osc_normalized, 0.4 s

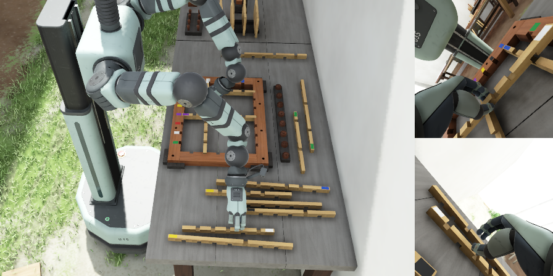R 475 -503 52, 0 -28 -96, 1 -96 28, 17, tips 12 24 105, 20 54 106, 5 54 105, -9 34 55. L 361 -16 39, -2 -8 -100, 100 7 -2, 7, tips 12 -30 104, 20 -49 105, 5 -50 105, -9 -36 47. Base. Camera 397 -1126 1160, -2 65 -76, 100 4 1

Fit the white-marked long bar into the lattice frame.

[0.000, 0.000, 0.000, 0.000, 0.000, 0.000, 0.58, 0.000, 0.000, 0.000, 0.000, 0.000, 0.000, 0.000, 0.000, 0.000, 0.000, 0.000, 0.000, 0.023, 0.000, -0.008, -0.020, -0.003, -0.028, 1.00, 0.002, -0.001, 0.000, 0.000, 0.000, 0.000, -0.002, 0.000, -0.005, 0.000, 0.000, 0.000, 0.000, 0.000, 0.000]
